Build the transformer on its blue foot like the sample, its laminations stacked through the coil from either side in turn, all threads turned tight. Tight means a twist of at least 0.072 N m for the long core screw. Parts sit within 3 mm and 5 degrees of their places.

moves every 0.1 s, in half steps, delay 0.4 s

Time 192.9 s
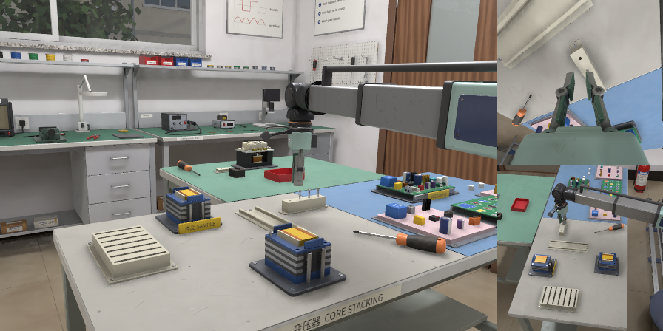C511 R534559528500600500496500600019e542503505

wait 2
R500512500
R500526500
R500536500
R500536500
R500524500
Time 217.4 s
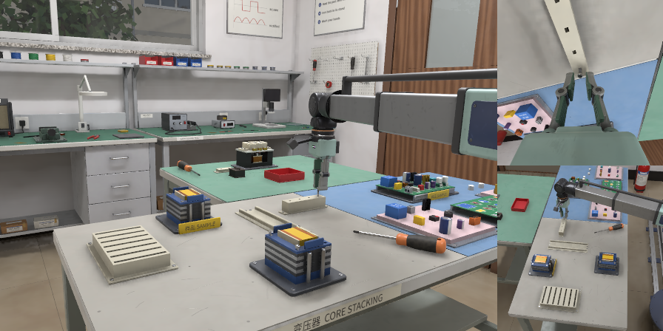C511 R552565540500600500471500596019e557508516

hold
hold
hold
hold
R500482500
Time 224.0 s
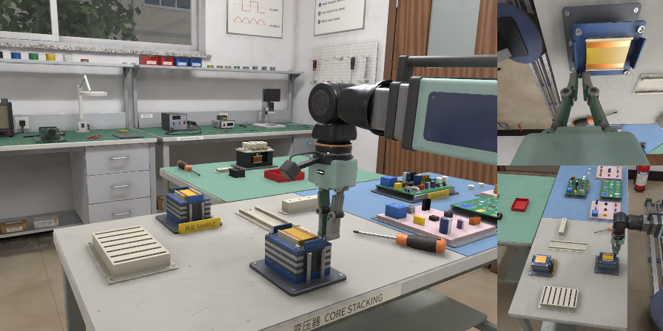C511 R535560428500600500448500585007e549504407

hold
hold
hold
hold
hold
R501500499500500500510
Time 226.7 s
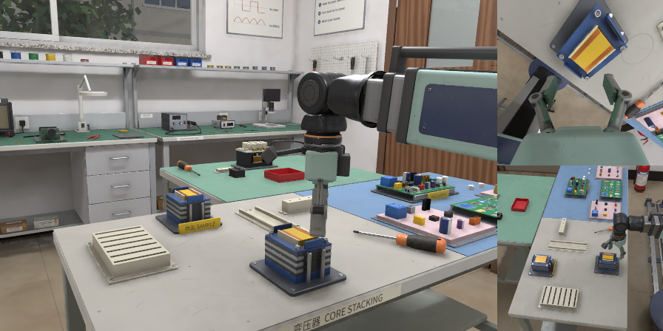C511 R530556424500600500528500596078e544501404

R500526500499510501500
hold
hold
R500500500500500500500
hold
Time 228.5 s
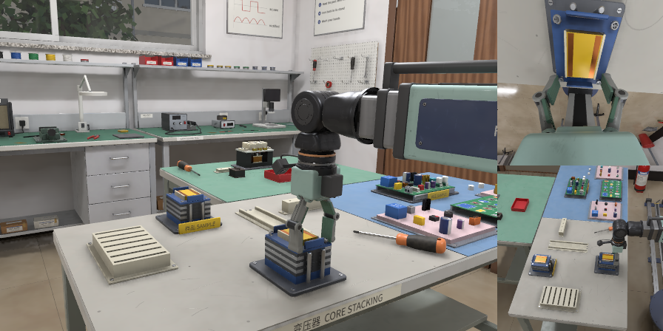C511 R527563423500600500582500557071e543507403

R500498500500408500500
R500500500500400500500
R500500500500424500500
R500500500500460500482
R500502500500516500500
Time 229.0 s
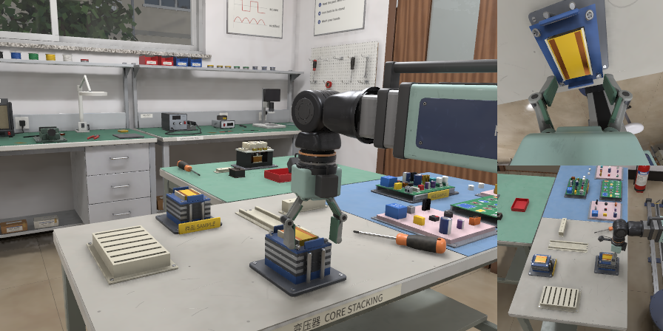C511 R527563423500600500593500538077e543506403

R500502500500562500500
R500502500500594500500
R500502500500606500500
R500500500500584500500
R500502500500548500505
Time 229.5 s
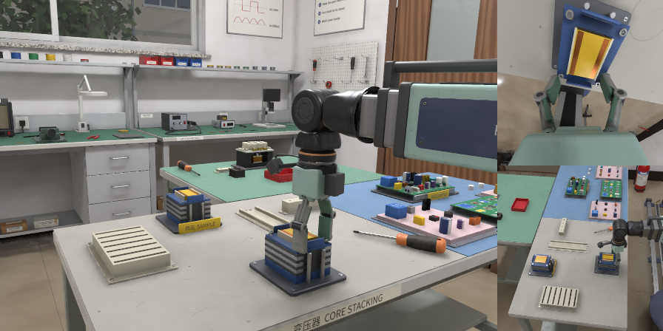C511 R528563423500600500567500574069e543506403

R501502501500490500500
R500502503500442500500
R500500500500408500500
R500500500500400500500
R500500500500422500500
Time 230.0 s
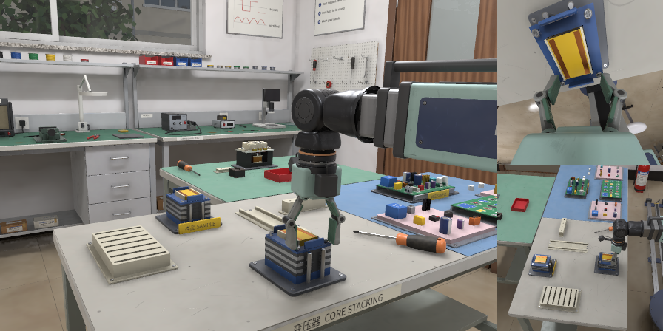C511 R527562423500600500596500528069e543506403

R500500500500460500483
R500500500500516500500
R500502500500562500500
R500500500500594500500
R500500500500604500500
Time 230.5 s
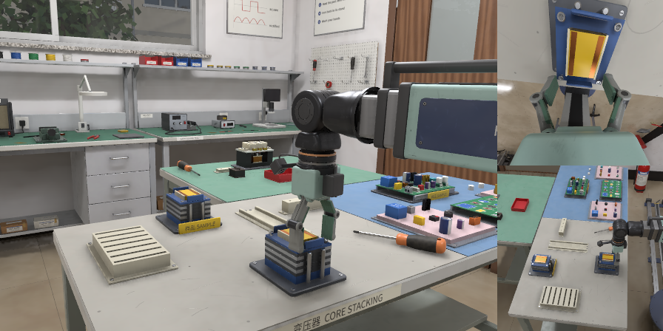C511 R528563423500600500571500571076e543506403

R500500500500582500500
R500500500500546500510
R500502500500488500507
R500502500500438500500
R501502501500404500500
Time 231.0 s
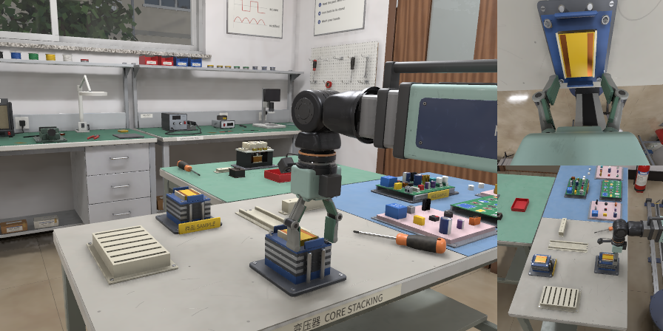C511 R527563423500600500589500545071e543506403

R500500500500398500500
R500500500500422500500
R500500500500460500483
R500500500500516500500
R500502500500562500500
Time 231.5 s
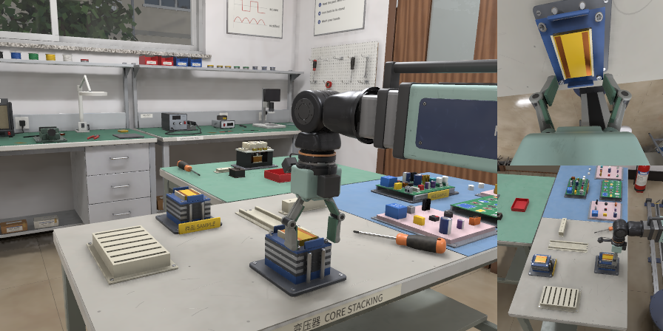C511 R527563423500600500587500550077e543506403

R500502500500594500500
R500500500500606500500
R500500500500582500500
R500500500500550500500
hold
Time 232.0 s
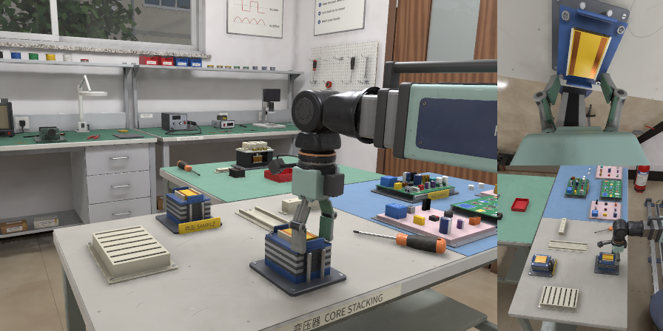C511 R527563423500600500574500568070e543506403

hold
hold
hold
hold
hold
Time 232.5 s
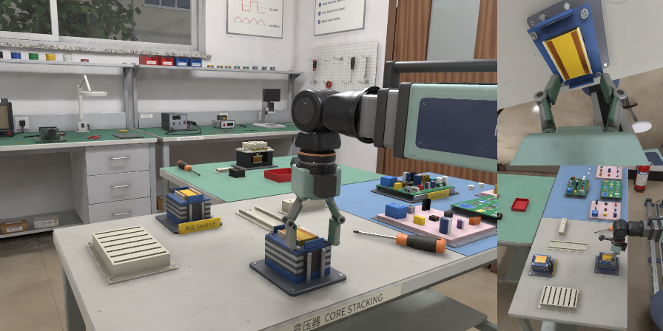C511 R527563423500600500597500525068e543506403

hold
R501500501500500500500
hold
hold
hold
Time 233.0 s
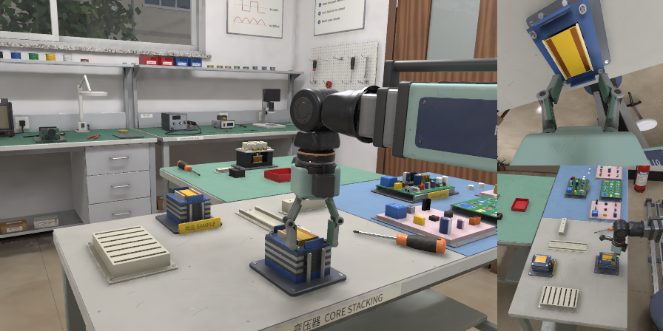C511 R527562422500600500598500522063e542506402

R500500500500500500500
hold
hold
hold
R500500500500500500500
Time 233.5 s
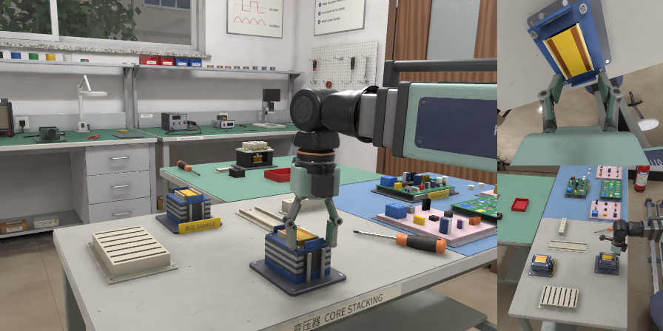C511 R527562421500600500598500521061e542506402

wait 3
R500500500500492500517
R504502504501462499500
R506504509501434499500
R507504513503410500500
R503502517503398500500
R500500506500412500500
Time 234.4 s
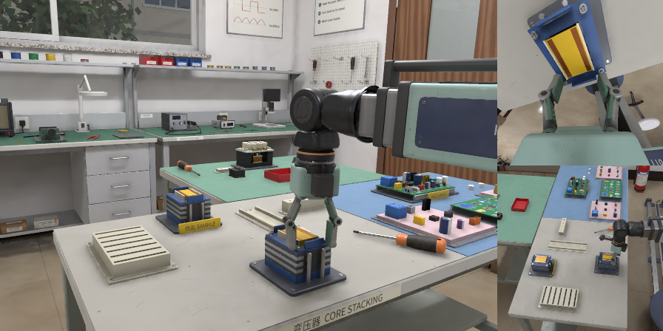C511 R526562421499600499598501520060e542506402

R500500500500444500483
R500500500500494500500
R500502500500546500500
R500502500500584500500
R500500500500606500500
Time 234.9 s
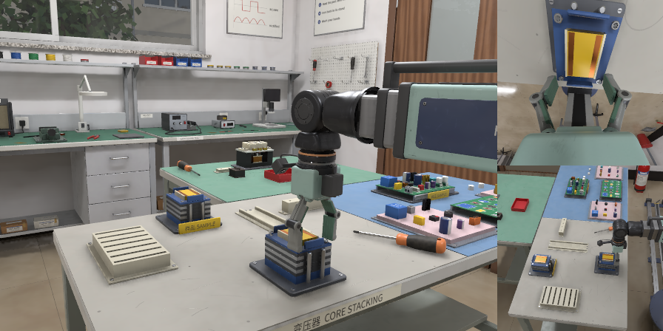C511 R527563423500600500573500568077e543506403

R500500500500594500500
R500500500500564500505
R500500500500510500500
R500500500500458500500
R500500500500418500500
